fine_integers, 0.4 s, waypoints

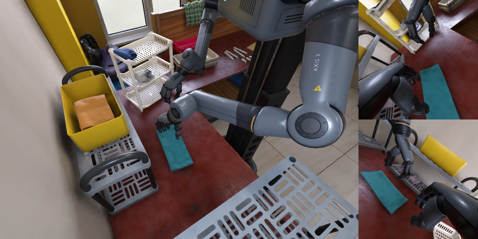R 333 -113 137, 18 12 -98, 92 34 21, 28, tips 17 25 124, 26 69 125, 6 69 125, -15 69 121. L 395 71 125, 3 15 -99, -38 92 13, 61, tips 17 -8 123, 27 -85 125, 6 -86 125, -16 -86 121. Base. Camera 500 534 743, -19 -63 -75, -94 33 -3
33336,-11297,13683,17312,25044,3053,2817,1679,2451,12354,2554,6917,12453,560,6920,12473,-1455,6895,12064,39512,7079,12475,-5918,30215,2178,6108,1695,-809,12347,2707,-8544,12486,560,-8591,12498,-1608,-8589,12088,0,0,0

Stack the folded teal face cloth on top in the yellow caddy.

33352,-11306,13676,17314,25046,3053,2816,1686,2410,12361,2603,6907,12457,560,6935,12446,-1486,6850,12055,39488,6998,3845,-819,31396,-185,6211,1702,-743,12343,2661,-8591,12482,560,-8636,12499,-1605,-8647,12073,-4,4,1
